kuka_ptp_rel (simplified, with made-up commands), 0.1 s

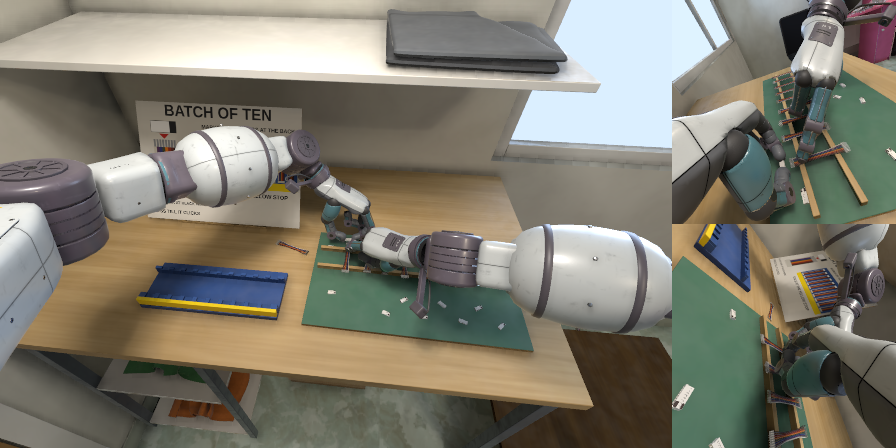R joints 87 54 -92 118 18 -40 33, 675 -107 25, 42 -9 -90, 56 81 18, 0, tips 45 96 117, 40 137 149, 7 49 80. L joints 99 23 -95 67 124 -61 -58, 742 -35 19, -26 -4 -97, 2 100 -4, 4, tips 24 -40 133, 27 -72 135, 9 -56 79. Torso joints 469. Base. Head 0 46. Camera 202 0 630, 70 0 -72, 0 -100 0

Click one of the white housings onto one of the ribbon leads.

R: PTP_REL {A1 0.32, A2 -0.11, A3 -0.75, A4 -0.24, A5 -0.52, A6 0.29, A7 0.68}
L: PTP_REL {A1 -0.09, A2 -0.04, A3 -0.01, A4 -0.08, A5 0.01, A6 0.00, A7 -0.06}
L: GRIP(0.0)
